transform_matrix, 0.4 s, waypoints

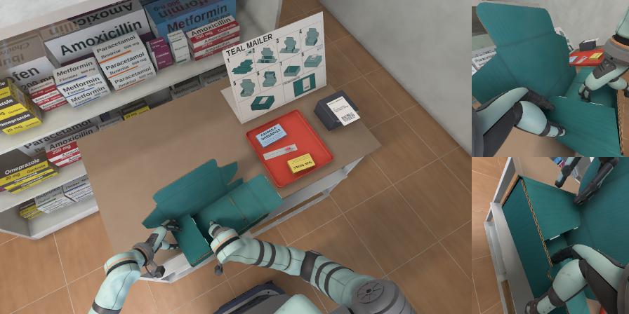R 421 -42 747, -14 -33 -93, 90 34 -25, 80, tips 13 -6 103, 18 82 106, 3 90 105. L 473 100 805, -20 -42 -88, -86 50 -5, 42, tips 13 -20 107, 17 -67 108, 4 -83 106. Base. Camera 258 2 1719, 38 -20 -91, -46 -89 0
right matrix: -0.405 0.904 -0.136 0.421 0.878 0.343 -0.333 -0.042 -0.254 -0.254 -0.933 0.747; gripper: 0.080; thumb: 0.013 -0.006 0.103; index: 0.018 0.082 0.106; middle: 0.003 0.090 0.105
left matrix: -0.462 -0.864 -0.197 0.473 -0.754 0.500 -0.425 0.100 0.466 -0.048 -0.884 0.805; gripper: 0.042; thumb: 0.013 -0.020 0.107; index: 0.017 -0.067 0.108; middle: 0.004 -0.083 0.106
base: 0.000 0.000 0.000

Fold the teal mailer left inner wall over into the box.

right matrix: -0.409 0.898 -0.163 0.420 0.875 0.335 -0.349 -0.044 -0.259 -0.285 -0.923 0.739; gripper: 0.065; thumb: 0.014 -0.006 0.104; index: 0.019 0.074 0.107
left matrix: -0.679 -0.722 -0.130 0.475 -0.647 0.673 -0.357 0.104 0.346 -0.158 -0.925 0.797; gripper: 0.031; thumb: 0.013 -0.012 0.103; index: 0.018 -0.064 0.105; middle: 0.003 -0.057 0.104
